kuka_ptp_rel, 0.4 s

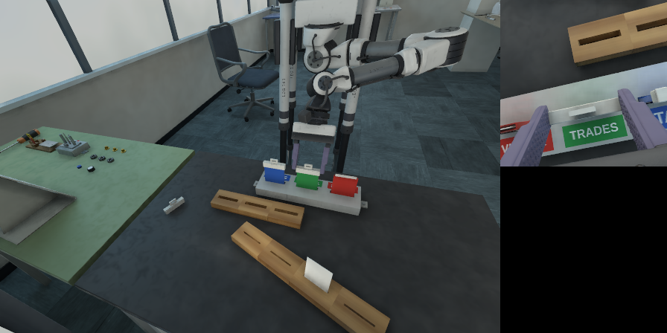R joints -71 98 93 138 116 69 -68, 681 2 105, 53 -5 -85, -10 -99 0, 67. Torso joints 611. Base. Camera 1205 16 523, -74 -27 -62, -27 96 -9

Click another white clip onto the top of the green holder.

PTP_REL {A1 -1.03, A2 0.66, A3 -1.82, A4 1.48, A5 0.11, A6 0.54, A7 -1.06}
GRIP(58.8)
